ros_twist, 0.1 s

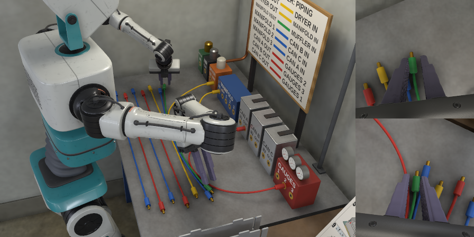R 354 -327 895, 3 -52 -85, -100 -6 0, 21. L 530 280 892, 26 45 -86, 86 -50 0, 23. Base. Camera -178 -1025 1815, 40 68 -61, 86 -51 0

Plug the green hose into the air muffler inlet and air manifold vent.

right_twist: {linear: {x: -0.009, y: 0.005, z: -0.051}, angular: {x: 0.00, y: 0.00, z: 0.00}}
right_gripper: {position: 0.021}
left_twist: {linear: {x: -0.010, y: 0.001, z: -0.041}, angular: {x: 0.00, y: 0.00, z: 0.00}}
left_gripper: {position: 0.023}
cmd_vel: {linear: {x: 0.000, y: 0.000}, angular: {z: 0.00}}
